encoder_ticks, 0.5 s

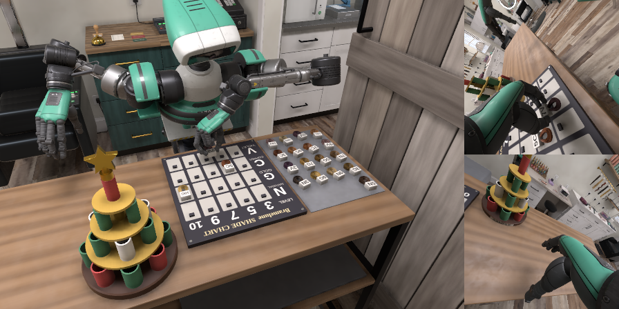R joints 79 131 -32 129 106 -73 35, 367 -436 1023, 1 -1 -100, 92 -38 1, 96, tips 15 -12 123, 21 106 124, 4 106 125, -13 107 122, -28 104 102. L joints 127 38 -89 126 100 -54 -2, 391 -53 917, 18 0 -98, 0 100 0, 24, tips 15 -27 124, 24 -67 125, 6 -66 125, -10 -42 56, -22 -42 51. Torso joints 116. Base. Camera 1183 -271 1503, -75 28 -60, 35 94 0
2951,3538,1686,3514,3256,1221,2450,96,15,-12,123,21,106,124,4,106,125,-13,107,122,-28,104,102,3487,2484,1034,3484,3186,1435,2024,24,15,-27,124,24,-67,125,6,-66,125,-10,-42,56,-22,-42,51,116,0,0,2048

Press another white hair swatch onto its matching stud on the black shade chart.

2952,3538,1686,3513,3257,1220,2449,96,15,-12,123,21,106,124,4,106,125,-13,107,122,-28,104,102,3482,2461,1022,3491,3161,1456,2049,9,15,-35,123,23,-64,125,6,-63,124,-10,-42,57,-21,-42,51,115,0,0,2048
